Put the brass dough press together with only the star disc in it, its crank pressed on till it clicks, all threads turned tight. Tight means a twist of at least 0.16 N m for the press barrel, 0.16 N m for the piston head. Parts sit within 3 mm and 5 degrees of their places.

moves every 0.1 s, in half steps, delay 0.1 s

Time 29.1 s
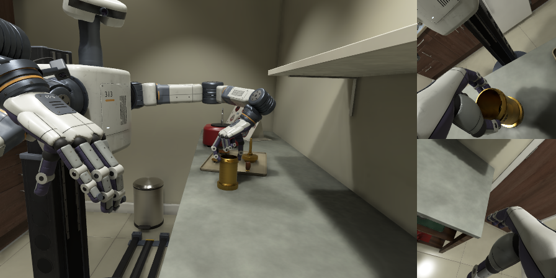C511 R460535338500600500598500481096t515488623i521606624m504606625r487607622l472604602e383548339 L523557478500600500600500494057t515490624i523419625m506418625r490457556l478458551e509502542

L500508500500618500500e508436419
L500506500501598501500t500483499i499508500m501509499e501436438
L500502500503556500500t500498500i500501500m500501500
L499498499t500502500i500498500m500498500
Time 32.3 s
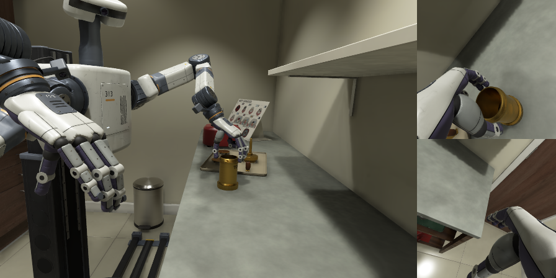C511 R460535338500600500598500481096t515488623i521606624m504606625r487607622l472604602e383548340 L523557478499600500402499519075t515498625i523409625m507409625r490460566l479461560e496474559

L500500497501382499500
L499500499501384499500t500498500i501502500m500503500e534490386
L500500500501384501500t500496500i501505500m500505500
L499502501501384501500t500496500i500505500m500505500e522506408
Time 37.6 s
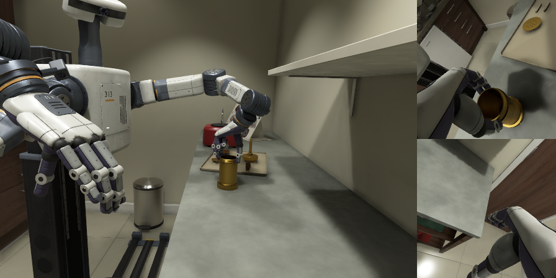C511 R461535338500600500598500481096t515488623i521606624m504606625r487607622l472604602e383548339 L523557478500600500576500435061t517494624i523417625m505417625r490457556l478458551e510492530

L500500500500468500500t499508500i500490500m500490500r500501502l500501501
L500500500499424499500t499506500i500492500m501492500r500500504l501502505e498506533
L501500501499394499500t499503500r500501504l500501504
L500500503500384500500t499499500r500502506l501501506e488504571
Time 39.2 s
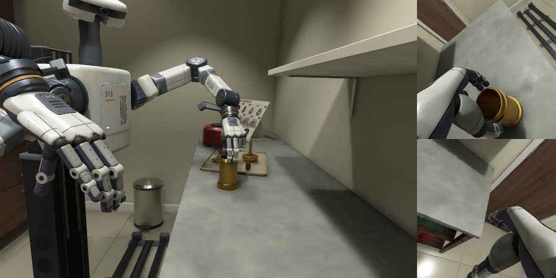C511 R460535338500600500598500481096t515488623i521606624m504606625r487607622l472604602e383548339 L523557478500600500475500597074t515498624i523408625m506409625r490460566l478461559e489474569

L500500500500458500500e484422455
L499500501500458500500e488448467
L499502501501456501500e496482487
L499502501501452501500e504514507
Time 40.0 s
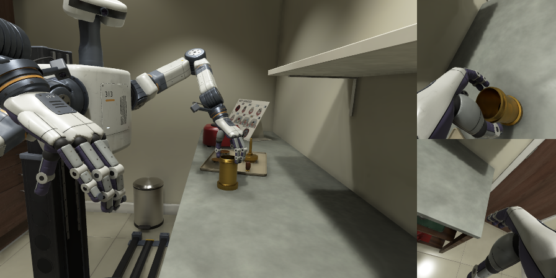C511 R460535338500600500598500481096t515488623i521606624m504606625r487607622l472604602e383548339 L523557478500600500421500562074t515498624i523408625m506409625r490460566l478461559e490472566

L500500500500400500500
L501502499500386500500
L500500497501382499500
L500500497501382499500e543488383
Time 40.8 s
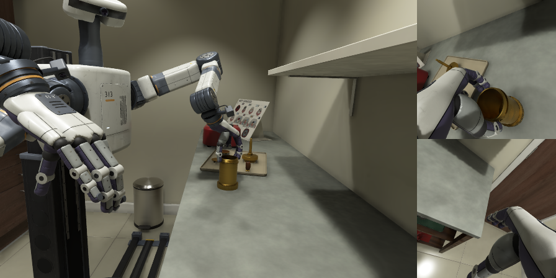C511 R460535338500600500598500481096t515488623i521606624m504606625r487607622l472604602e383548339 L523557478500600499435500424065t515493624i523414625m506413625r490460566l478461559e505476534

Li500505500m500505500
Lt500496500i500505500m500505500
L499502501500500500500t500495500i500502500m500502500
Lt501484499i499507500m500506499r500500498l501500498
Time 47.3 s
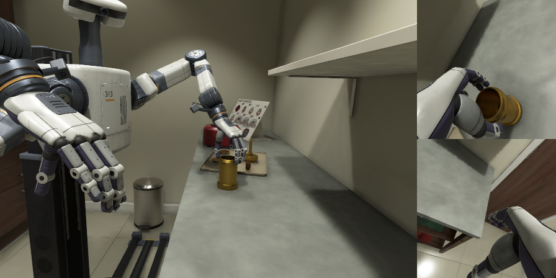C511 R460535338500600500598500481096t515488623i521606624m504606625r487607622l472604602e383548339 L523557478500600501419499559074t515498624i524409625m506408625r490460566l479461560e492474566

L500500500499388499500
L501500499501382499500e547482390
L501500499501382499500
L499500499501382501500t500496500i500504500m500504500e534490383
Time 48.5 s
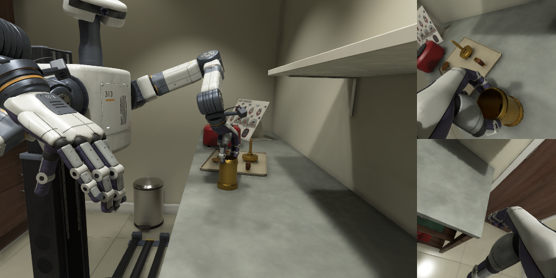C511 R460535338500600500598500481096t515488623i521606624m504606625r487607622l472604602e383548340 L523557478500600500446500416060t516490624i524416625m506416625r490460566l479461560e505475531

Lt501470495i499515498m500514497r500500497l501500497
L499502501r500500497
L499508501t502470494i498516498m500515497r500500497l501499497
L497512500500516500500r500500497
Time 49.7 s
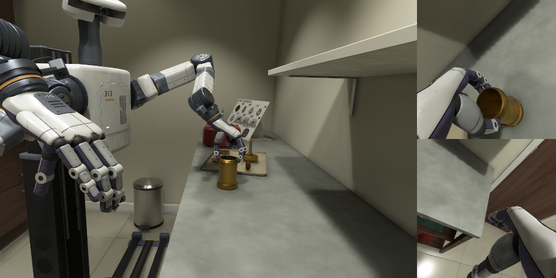C511 R460535338500600500598500481096t515488623i521606624m504606625r487607622l472604602e383548340 L523558478500600500406500534056t515488624i524417625m506417625r490459557l478459552e494476563

L499512501500590500500e467500549
L496512501499574501500r499499499e476484524
L496512501500566503500
L499510501500564503500e494502508
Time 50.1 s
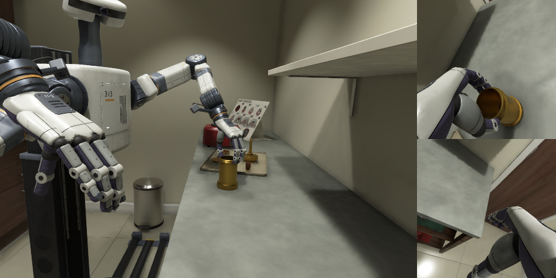C511 R460535338500600500598500481096t515488623i521606624m504606625r487607622l472604602e383548340 L523558478500600500438500579056t514488624i524417625m506417625r490458556l478459551e489474569

L499510501501560501500e504538518
L499510501500558500500e510570530
L499510501501558501500e515582524
L500512500500564503500e520594517
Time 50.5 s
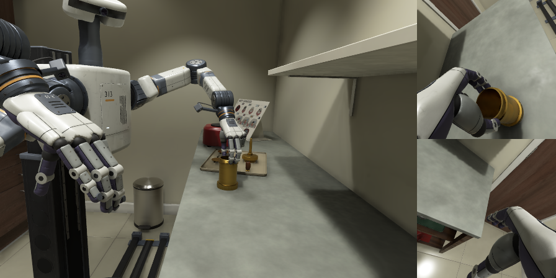C511 R460535338500600500598500481096t515488623i521606624m504606625r487607622l472604602e383548339 L523558478501600500474500597056t515488624i524417625m506417625r490458556l478459551e490484574

L499512499500578503500e527604502
L499512501500590503500e534596481
L499516501501604501500
L499518501501612501500
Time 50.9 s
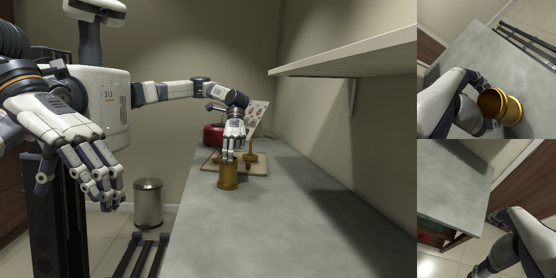C511 R460535338500600500598500481096t515488623i521606624m504606625r487607622l472604602e383548339 L523558478501600500531500595056t515489624i524418625m506417625r490458556l478459551e496501571

L497522500501618501500
L497524500501620501500e552520405
L499526501501620501500e548512397
L499526501504618501500e540496397
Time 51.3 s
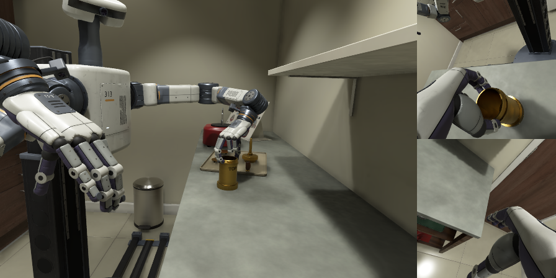C511 R460535338500600500598500481096t515488623i521606624m504606625r487607622l472604602e383548340 L523558478501600498594500533056t515490624i524419625m506418624r490458556l478459551e506504554

L500526500504620501500e532498399
L500526500503618500500e524494410
L500526500503618500500e514466417
L500526503503614500500e507448427
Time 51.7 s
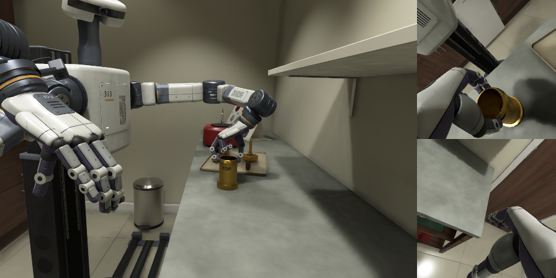C511 R460535338500600500598500481096t515488623i521606624m504606625r487607622l472604602e383548340 L523558477500600499594499465056t520490624i523419625m505419623r490458556l478459551e510500536

L500526503503580500500
hold
L504524504501510501500
hold
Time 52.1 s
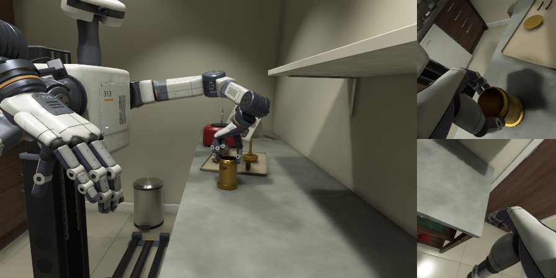C511 R460535338500600500598500481096t515488623i521606624m504606625r487607622l472604602e383548340 L522558477500600500577500436055t523490624i523419625m505421623r490458556l478459551e510494530

hold
L504510501t497482499i500508500m501506500
L503498503t500498500i500501500m500501500e497484497
L503494503t501502500i500498500m500499500e496474496
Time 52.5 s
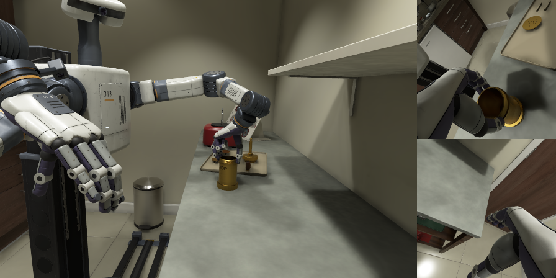C511 R460535338500600500598500481096t515488623i521606624m504606625r487607622l472604602e383548339 L523558478500600500576500435057t522490624i523417625m505419624r490458556l478459551e510493530

Lt501504500i500497500m500497500e496476496
L500496500t500509500i500492500m500492500r500501502l500501501
Lt496508500i500491500m501490500r500501504
Lt494504500i500495500m501493501r501503504l501502505
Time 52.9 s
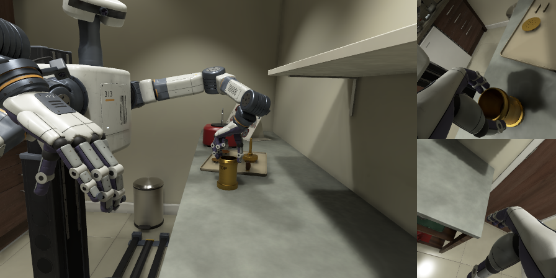C511 R460535338500600500598500481096t515488623i521606624m504606625r487607622l472604602e383548339 L523557478500600500576500435075t520499624i523408625m505410624r490459559l478460552e510490530

Lt494500500r500501506l501501504
hold
L497486503500484500500t498499500i501501500r500500503l500500502
L491462511500456500500t499499500r500500502
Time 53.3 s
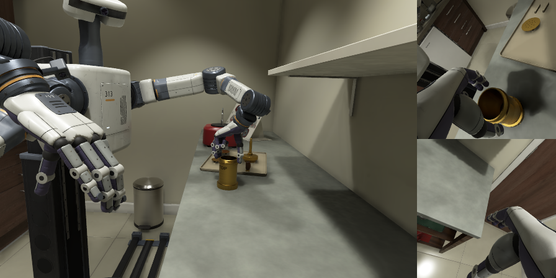C511 R460535338500600500598500481096t515488623i521606624m504606625r487607622l472604602e383548339 L522555478500600500580500440075t516499624i524409625m506408625r490460564l478461557e510490530

L480450539499432499500t499504500i500495500m500495500r500500502l500500502e481472578
L462456582500424500500i500495500r500500502e463472625
L452466617500422500500l500500502e443482662
L453474632499422501500e423496673
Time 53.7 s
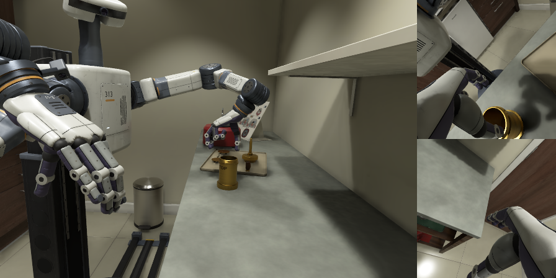C511 R460535338500600500598500481096t515488623i521606624m504606625r487607622l472604602e383548339 L517548492501600500598499482084t515502624i524404625m506404625r490460566l478461558e503486552

L468480637499422501500l501500501e407506663
L485484640500422503500e396520649
L504486639501422501500e394530626
L525488635500422500500e400532600
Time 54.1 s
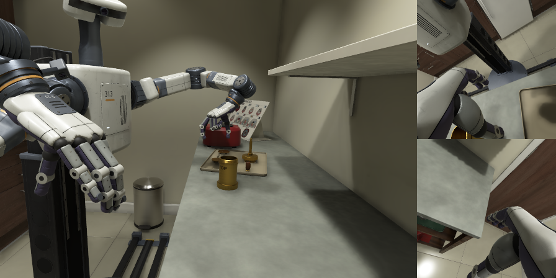C511 R460535338500600500598500481096t515488623i521606624m504606625r487607622l472604602e383548340 L513544519500600500593500536084t515503624i524404625m506403625r490460566l479461559e483489583

L548492629500424500500
L569494623501422501500
L586498609501424501500
L602502596503424500500
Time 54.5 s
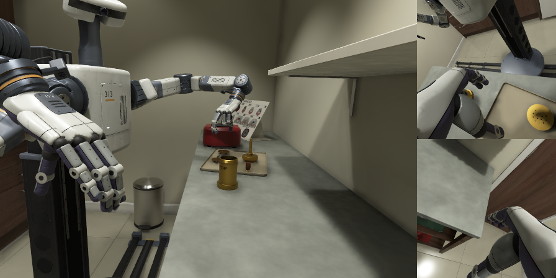C511 R460535338500600500598500481096t515488623i521606624m504606625r487607622l472604602e383548339 L525542544499600499562501578084t515503624i524404625m506403625r490460566l479461559e471495593

L615506584501422499500e516496490
L622512568501424499500e531492478
L614518551503424497500e533502479
L593528532503424500500e516516490
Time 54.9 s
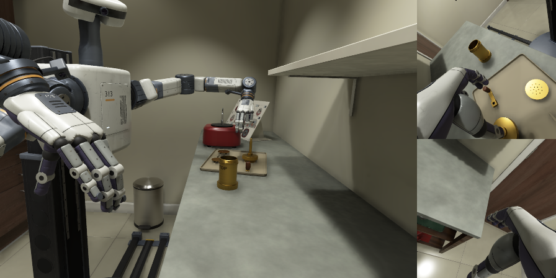C511 R460535338500600500598500481096t515488623i521606624m504606625r487607622l472604602e383548340 L548544558499600499512501599084t515503624i524404625m506403625r490460566l479461559e475495591

L561526516501440499500
L530514505501468499500
hold
hold
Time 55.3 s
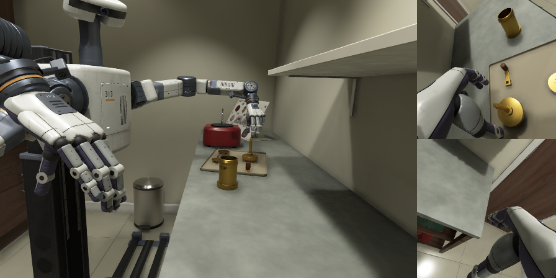C511 R460535338500600500598500481096t515488623i521606624m504606625r487607622l472604602e383548340 L556548561499600500485500599084t515503624i524404625m506403625r490460566l479461559e476497591

hold
hold
hold
L500522500
L500546500500500497500
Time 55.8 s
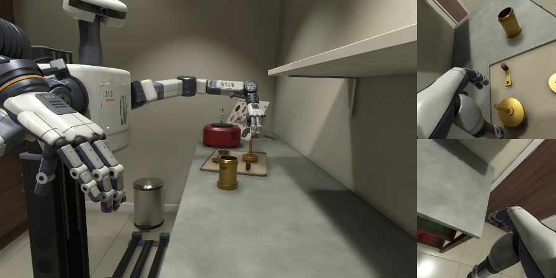C511 R460535338500600500598500481096t515488623i521606624m504606625r487607622l472604602e383548340 L556549561500600500485500599084t515503624i524404625m506403625r490460566l479461559e476497591

L499566501
L499572501
L497576500
L500576500e509516494
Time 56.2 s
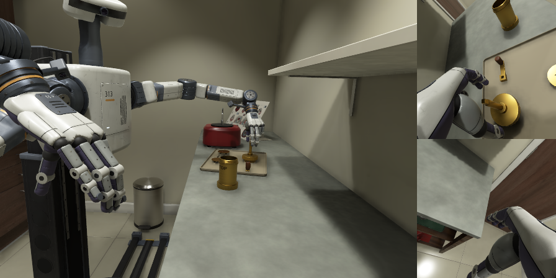C511 R460535338500600500598500481096t515488623i521606624m504606625r487607622l472604602e383548340 L555563561500600500485500599084t515503624i524404625m506403625r490460566l479461559e476502591

L501566499
L501556499t500494500i500506500m500505500
L500536500
L499518501t500495500i500506500m500505500
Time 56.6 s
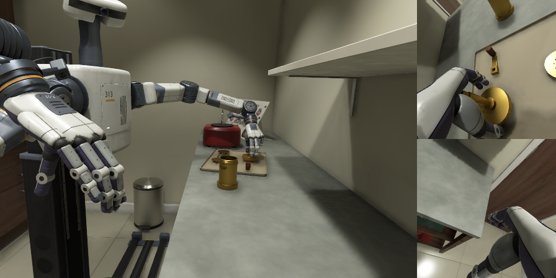C511 R460535338500600500598500481096t515488623i521606624m504606625r487607622l472604602e383548339 L556575561500600500485500599074t515497624i524409625m506408625r490460566l479461559e478505590

L500506500t500495500i500506500m500505500
L500502500t500495500i500506500m500505500
Lt501500500i500501500m500505500
Lt500495500i500503500m500502500
Lt501482500i499509501m500507500r500499498l500500498
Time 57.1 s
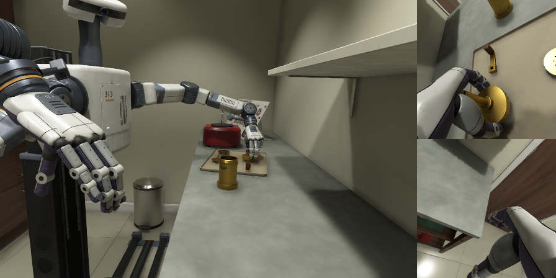C511 R460535338500600500598500481096t515488623i521606624m504606625r487607622l472604602e383548339 L556575561501600500485500599070t515497624i524412625m506412625r490460566l479461559e478505590

Lt501471498i499514500m500511499r500500497
Lt501468496i499516499m500514498r500500497l500500497
Li499516499r500500497
Lm500514498r500500497l501499498
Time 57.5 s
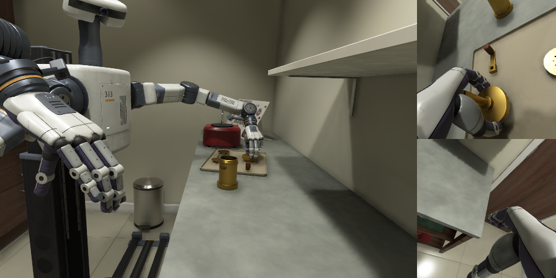C511 R460535338500600500598500481096t515488623i521606624m504606625r487607622l472604602e383548339 L556575561501600500485500599067t515494624i524413625m506412625r490460562l479460556e478505590

L500490497500494500500t502470496r500500497l501499498
L497466494500484500500m500515498r500500497l500499498
L492446480500472500500
L485436462500458500500i498516499r500499497l500500498
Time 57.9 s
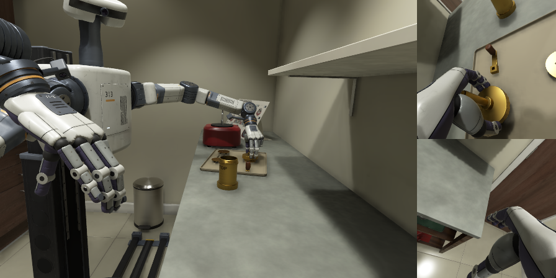C511 R461535338500600500598500481096t515488623i521606624m504606625r487607622l472604602e383548339 L555571560500600500478500598066t514494624i524413626m506412625r490460559l479459554e474503593

L478440446500450500500
L477448442499448499500t503470496l500499498e449488528
L477456442499450499500e459492521
L478462443497454500500r499499499l500499499e467494515
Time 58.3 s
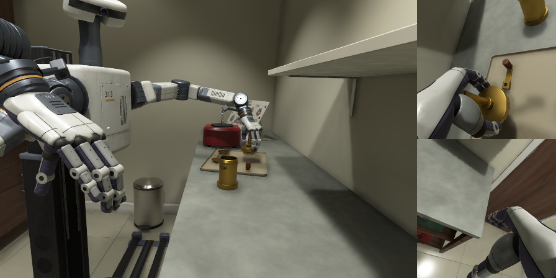C511 R460535338500600500598500481096t515488623i521606624m504606625r487607622l472604602e383548339 L551561550501600501448500585066t515494624i524413625m506412625r490459557l478459552e464501598

L480464445497456500500e479498510
L480468445499458501500e489502506
L478470446499458501500t501470496r500498499e496500501
L478472446500458500500
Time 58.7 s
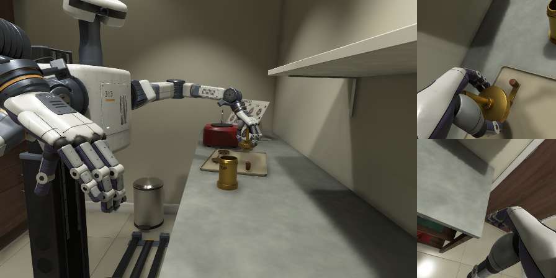C511 R460535338500600500598500481096t515488623i521606624m504606625r487607622l472604602e383548339 L547554539501600500425500566066t515494625i524413625m506412625r490458556l478458551e461501600

L478472446500456500500
L478474443500456500500
L477474439499454501500
L477474436499454501500
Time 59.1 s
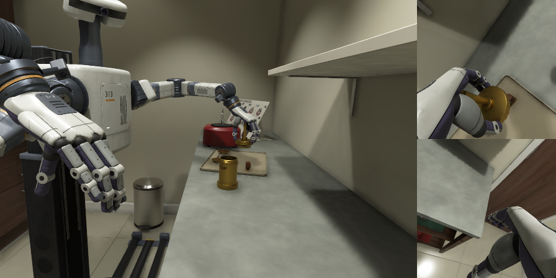C511 R460535338500600500598500481096t515488623i521606624m504606625r487607622l472604602e383548339 L543549528501600500409501541066t515494624i524413625m506412625r490457556l478458551e464497598

L474474430499450501500
L473476429500448500500e563446450
L470478423500444500500e574436433
L469478419500440500500e583432413
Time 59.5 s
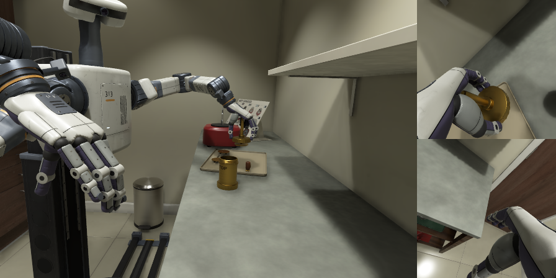C511 R461535338500600500598500481096t515488623i521606624m504606625r487607622l472604602e383548339 L536544512501600500400501502066t515494624i524413625m506412625r490457556l478458551e476488588

L467482412499436501500e589434391
L466486408499434501500e587436374
L463492405500432500500e580436353
L460498399500428500500e571444335
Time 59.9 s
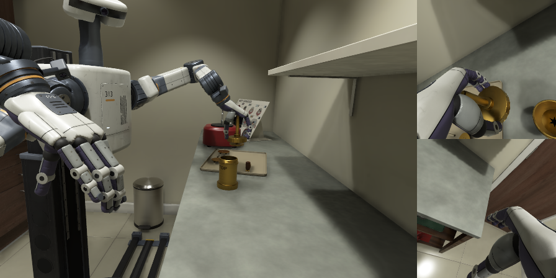C511 R461535338500600500598500481096t515488623i521606624m504606625r487607622l472604602e383548339 L531542496500600500407500464066t515494624i524413625m506412625r490457556l478458551e493475564

L464510406500424500500e559468340
L471526425499416501500e543488352
L482528453499430501500e525498394
L492514480500462500500
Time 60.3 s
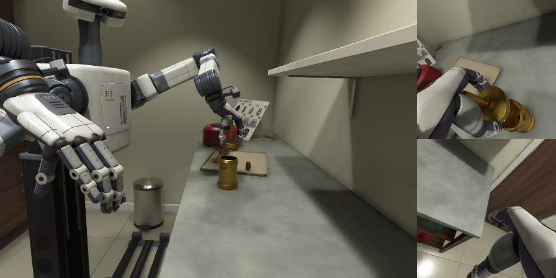C511 R461535338500600500598500481096t515488623i521606624m504606625r487607622l472604602e383548339 L524546479500600500442500418066t515494624i524413625m506412625r490457556l478458551e502471535

hold
hold
hold
L501508499
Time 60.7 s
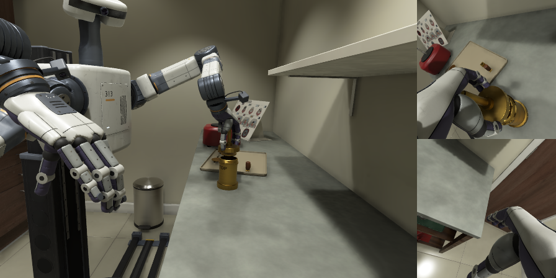C511 R460535338500600500598500481096t515488623i521606624m504606625r487607622l472604602e383548340 L523546478500600500447500415066t515494624i524413625m506412625r490457556l478458551e503471533

L501514499
L501516501
L500512503
L499514501
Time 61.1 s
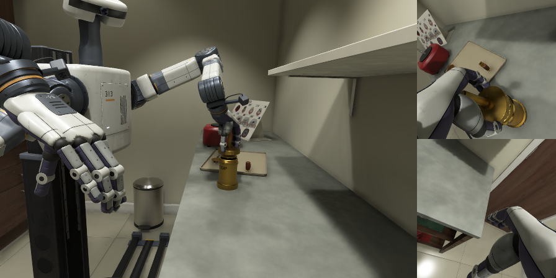C511 R461535338500600500598500481096t515488623i521606624m504606625r487607622l472604602e383548340 L524549478500600500446500416066t515494624i524413625m506412625r490457556l478458551e503472533

L499518499
L500522500
L501522501
L500516500
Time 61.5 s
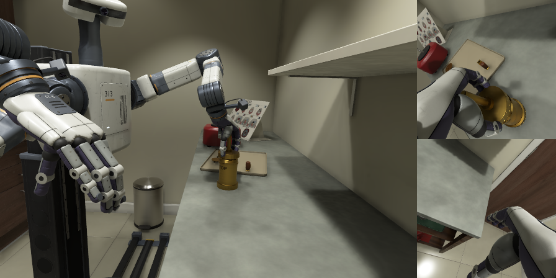C511 R460535338500600500598500481096t515488623i521606624m504606625r487607622l472604602e383548340 L524553478500600500446500416066t515494624i524413625m506412625r490457556l478458551e505474532

L500512500
L500506500
hold
hold
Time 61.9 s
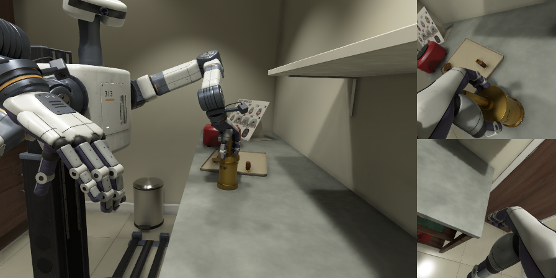C511 R460535338500600500598500481096t515488623i521606624m504606625r487607622l472604602e383548340 L524554478500600500446500416067t515494624i524413625m506412625r490457556l478458551e505475532

L500508500500544500500
L500512500500588500500e485492554
L500512500501616501500e478492580
L500512500501618501500e472500594
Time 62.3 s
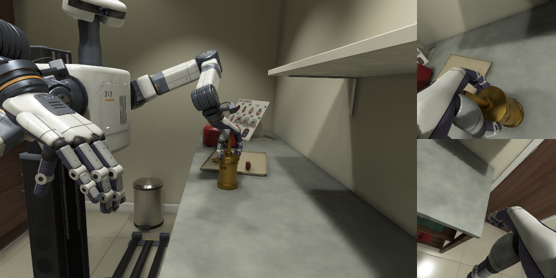C511 R460535338500600500598500481096t515488623i521606624m504606625r487607622l472604602e383548340 L524554478500600500414500449067t514494624i524413625m506412625r490457556l478458551e502474541

L500512500501620501500e467512607
L499512501500618500500e460522611
L499512501500616500500e456528607
L499510501500614500500e453528596
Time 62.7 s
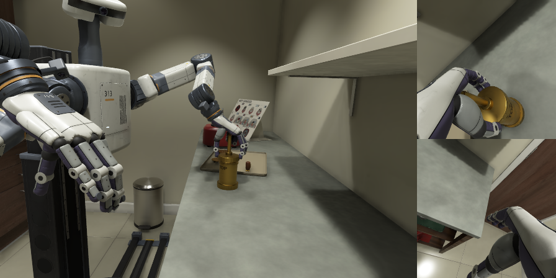C511 R460535338500600500598500481096t515488623i521606624m504606625r487607622l472604602e383548340 L523555478500600500404500527067t514495624i524413625m506413625r490457556l478458551e495476563

L499512501500600500500e462514562
L499512501499582501500e473500535
L499512501499572501500e483496520
L500510503499568501500e493518518
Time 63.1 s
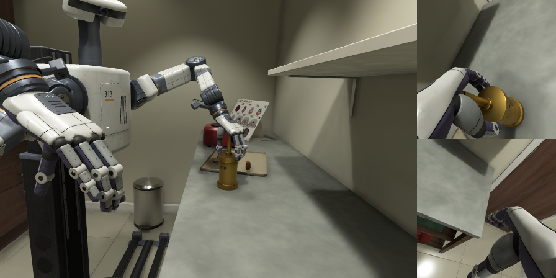C511 R460535338500600500598500481096t515488623i521606624m504606625r487607622l472604602e383548340 L523555478500600501437499577067t514495624i524414625m506413625r490457556l478458551e488476571

L501510501500566500500e504550524
L501512501500566500500e511578526
L501510501499568501500e515588519
L501510501499578501500e524596502
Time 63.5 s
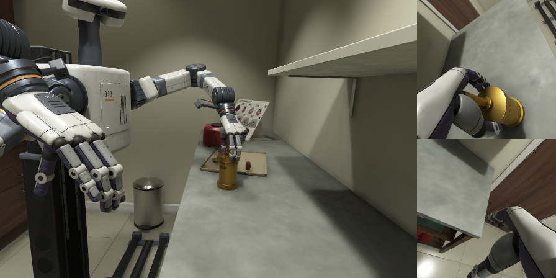C511 R460535338500600500598500481096t515488623i521606624m504606625r487607622l472604602e383548339 L523555478500600501483499599067t515495624i524413625m506413625r490457556l478458551e490488576

L501510501499590501500e533600485
L500512503499600501500e540580464
L501512501500610503500e549550438
L501510501501618501500e555528419
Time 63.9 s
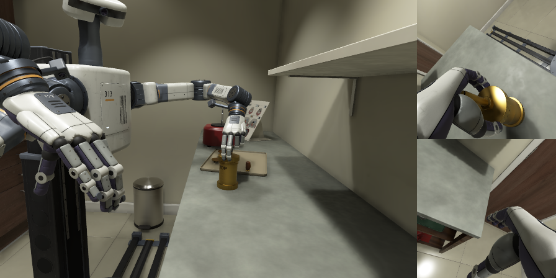C511 R460535338500600500598500481096t515488623i521606624m504606625r487607622l472604602e383548339 L523555478501600500542499591067t515495624i524413625m506413625r490457556l478458551e497503569

L501510501500618500500e554516409
L501510501499618501500e548510406
L501510501500618503500e542496400
L503510500501620501500e535492401
